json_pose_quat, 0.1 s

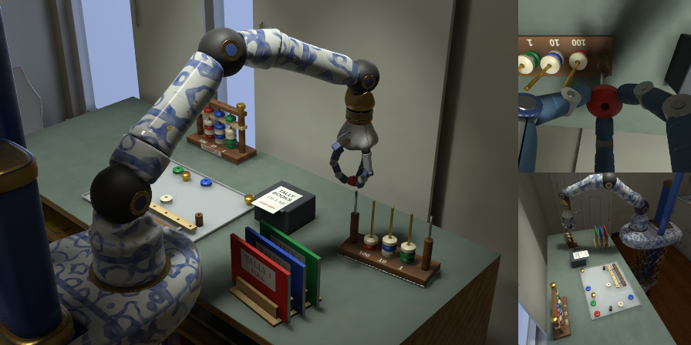R 611 -128 206, 0 1 -100, 38 93 1, 27, tips 0 -22 146, 19 11 146, -18 10 146. Base. Camera -578 -989 1029, 62 61 -49, 70 -72 -1
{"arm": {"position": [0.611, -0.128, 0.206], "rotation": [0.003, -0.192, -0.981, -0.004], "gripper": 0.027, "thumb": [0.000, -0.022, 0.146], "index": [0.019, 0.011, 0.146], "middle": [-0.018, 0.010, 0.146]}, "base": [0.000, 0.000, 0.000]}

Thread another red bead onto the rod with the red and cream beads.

{"arm": {"position": [0.625, -0.168, 0.198], "rotation": [-0.001, -0.192, -0.981, -0.003], "gripper": 0.013, "thumb": [0.000, -0.013, 0.142], "index": [0.006, 0.004, 0.140], "middle": [-0.006, 0.004, 0.140]}}
